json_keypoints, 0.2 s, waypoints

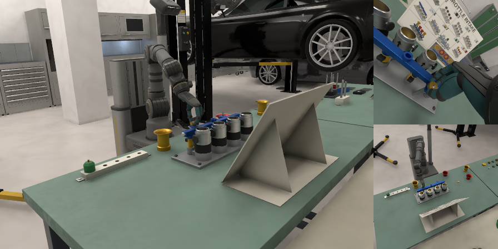R 451 -148 123, -2 0 -100, 99 -12 -2, 16, tips 12 25 104, 18 52 106, 3 55 106. Base. Camera 1188 -921 419, -68 68 -28, 71 70 -4
{"arm": {"points": [453.3, -148.8, 243.2, 433.4, -146.3, 123.6, 469.0, -150.4, 122.9], "thumb": [12.1, 25.1, 103.9], "index": [18.4, 52.2, 106.1], "middle": [3.0, 54.8, 105.7]}, "base": [0.0, 0.0, 0.000]}

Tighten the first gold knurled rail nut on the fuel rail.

{"arm": {"points": [452.8, -148.6, 244.1, 442.9, -142.0, 124.2, 460.3, -155.2, 124.0], "thumb": [14.4, 39.1, 100.3], "index": [17.5, 39.9, 101.9], "middle": [3.7, 48.2, 103.7]}, "base": [-0.6, -0.1, 0.000]}
